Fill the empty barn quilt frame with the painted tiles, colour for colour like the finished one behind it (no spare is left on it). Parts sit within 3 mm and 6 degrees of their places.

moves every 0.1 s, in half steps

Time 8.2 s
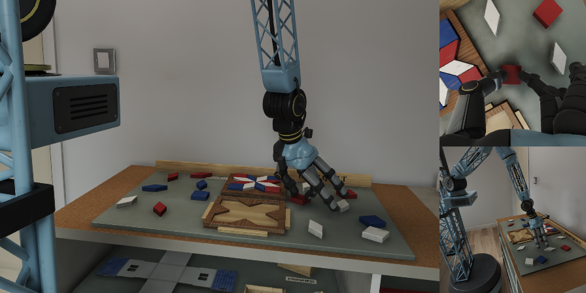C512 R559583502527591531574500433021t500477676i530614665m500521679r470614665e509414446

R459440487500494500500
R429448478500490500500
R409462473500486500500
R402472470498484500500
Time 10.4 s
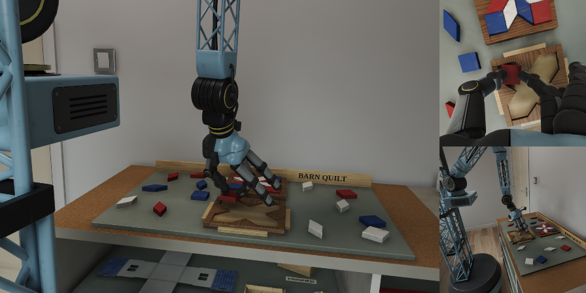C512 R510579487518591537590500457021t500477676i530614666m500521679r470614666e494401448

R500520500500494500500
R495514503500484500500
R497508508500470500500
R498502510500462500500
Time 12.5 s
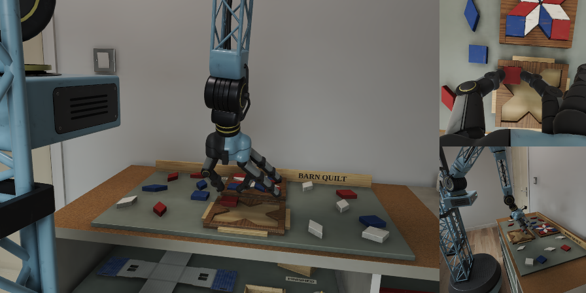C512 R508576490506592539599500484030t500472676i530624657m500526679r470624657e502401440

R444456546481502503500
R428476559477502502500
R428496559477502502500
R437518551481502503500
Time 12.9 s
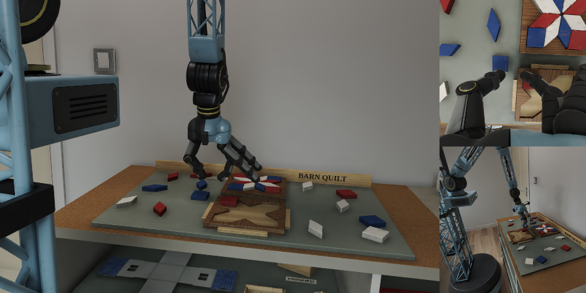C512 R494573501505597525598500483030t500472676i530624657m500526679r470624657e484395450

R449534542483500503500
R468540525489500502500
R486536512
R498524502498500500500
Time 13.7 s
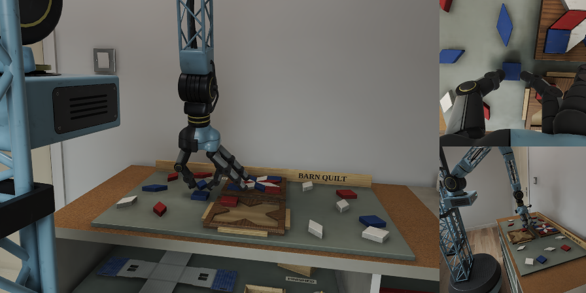C512 R489581505504598519598500482030t500472676i530624657m500526679r470624657e477402462

hold
hold
hold
R500508500500498500500
R498516500
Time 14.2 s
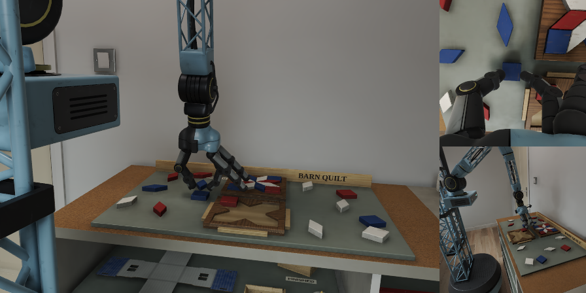C512 R488582505503598519599500483030t500472676i530624657m500526679r470624657e478402462

R498518500
R500512500
R500506500
hold
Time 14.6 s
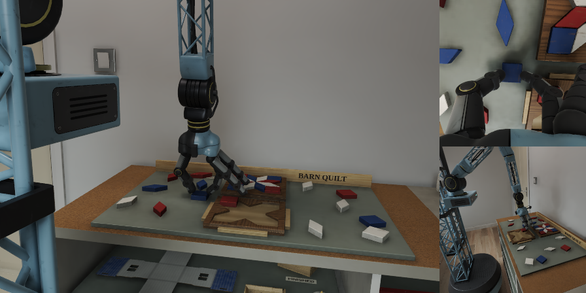C512 R488584505503598519599500483030t500472676i530624657m500526679r470624657e478404464

hold
hold
Rt500504500m500495500
Rt500506500m500494500
Rm500494500
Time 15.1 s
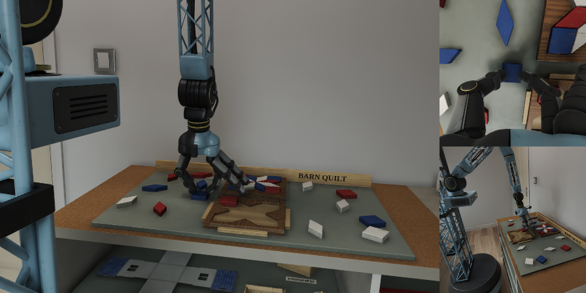C512 R488584505503598519599500483025t500475676i530624657m500523679r470624657e478405464

Rt500506500m500494500
Rt500506500m500499500
Rt500502499m500495498
Rt500503498i500495504m500494497r500495504
Ri500494505r500494505
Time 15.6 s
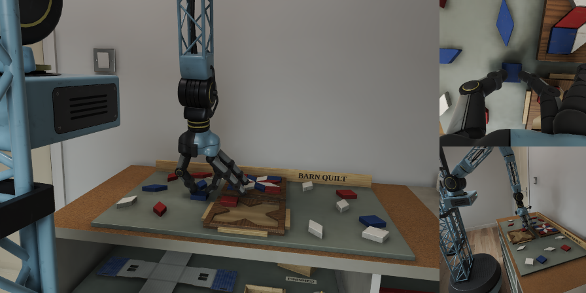C512 R488584505503598519599500483020t500477676i530624658m500521679r470624658e478404464

Ri500493506m500494498r500493506
Ri500493505r500493505
hold
hold
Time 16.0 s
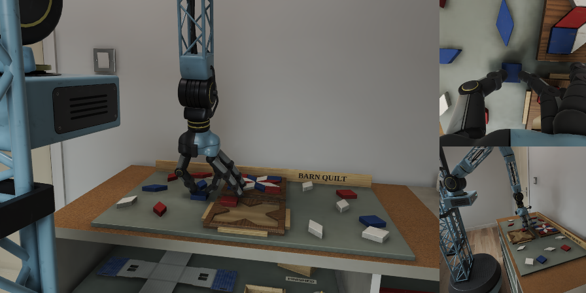C512 R488584505503598519599500483021t500477676i530614665m500521679r470614665e478404464

R504476499i500498501r500498501
R513454494500502500500
R539440482500506500500
R564448466500512500500
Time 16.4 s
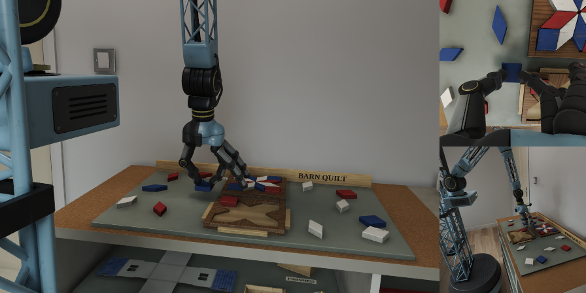C512 R493575503504598519598499480021t500477676i530613666m500521679r470613666e479399458

R586460457500516500500
R591474454500516502500
R594484454500516502500
R597490453500518500500
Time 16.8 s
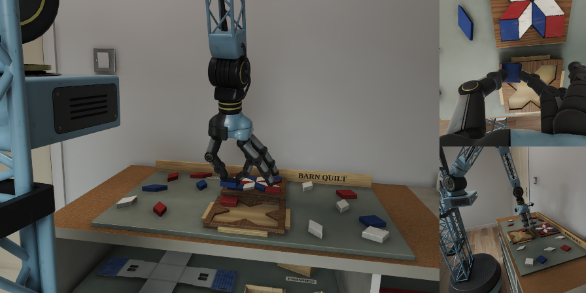C512 R510570495505598518596500471021t500477676i530613666m500521679r470613666e489394445

R595496453500518500500
R591504454500516500500
R582516459500514500500
R566526466500512498500
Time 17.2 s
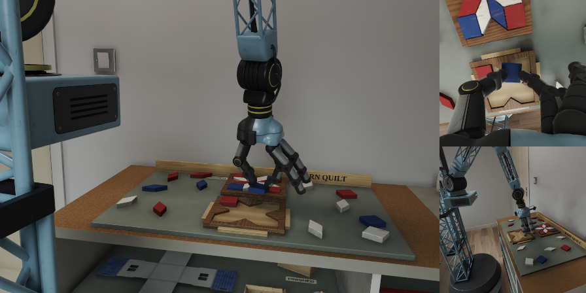C512 R530572485507598518591501459021t500477676i530613666m500521679r470613666e500396436

R538530480
R515530492
R504520499500502500500
hold
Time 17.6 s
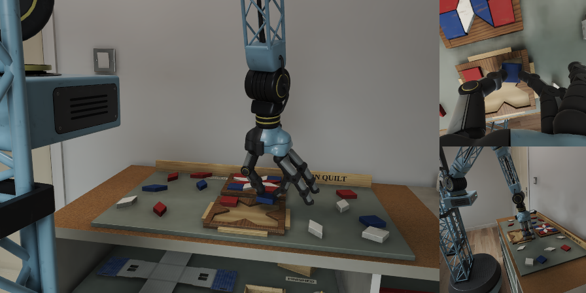C512 R534577483508598518590500456021t500477676i530613666m500521679r470613666e505401436

hold
hold
hold
hold
hold
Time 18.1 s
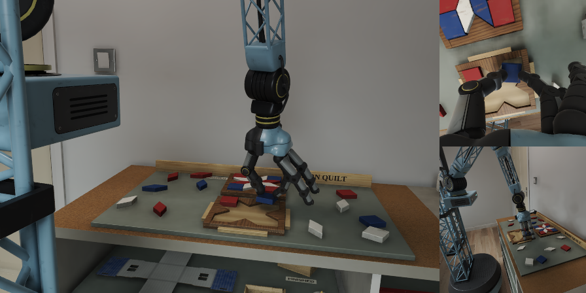C512 R534577483508598517590500456021t500477676i530613666m500521679r470613666e505401437

R502508498
R505518497
R503524496
R502520500500496500500
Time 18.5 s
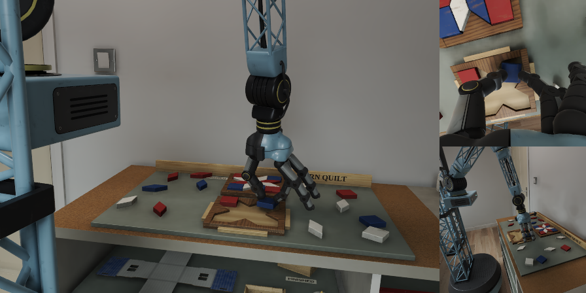C512 R534580483508598517590500456021t500477676i530613666m500521679r470613666e506404438

R506512503500484498500
R509506506500470498500
R513504506500462500500
R513502508500464502500
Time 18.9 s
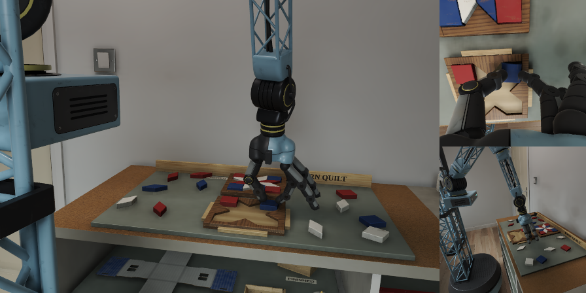C512 R536582484506598518596499473021t500477676i530613666m500521679r470613666e511406434

R507500505500476502500
hold
hold
hold
hold
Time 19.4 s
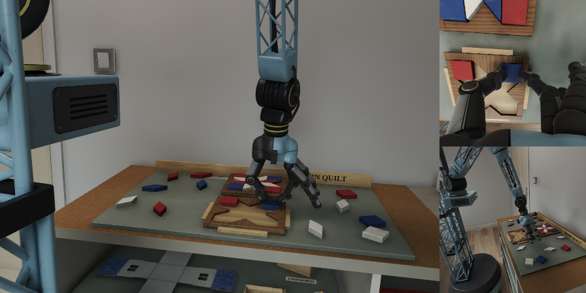C512 R537582484503598519599500483021t500477676i530613666m500521679r470613666e514408431

Rt500503499
Rt500501500i500503498m500497499r500503498
Rt500498500i500507495m500501499r500507495
Rt500496500i500511492m500504500r500511492
Rt500495500i500510493m500505500r500510493
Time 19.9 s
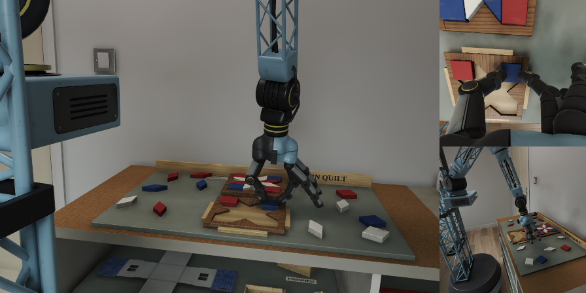C512 R537582484503598519599500483022t500476676i530619662m500522678r470619662e514408431

hold
Rt500498500
hold
R502496500
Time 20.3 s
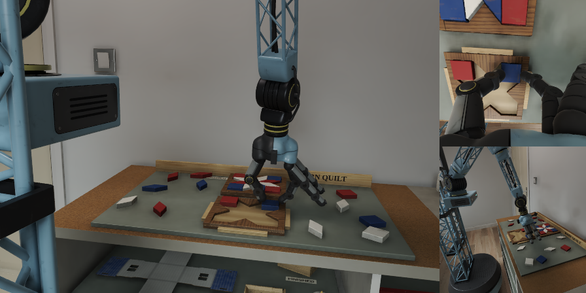C512 R537582484503598519599500483030t500472676i530623658m500526678r470623658e514408431

R508476501502502498500
R520454503504508499500i500502498
R548450506506518499500
R577462510511528498500
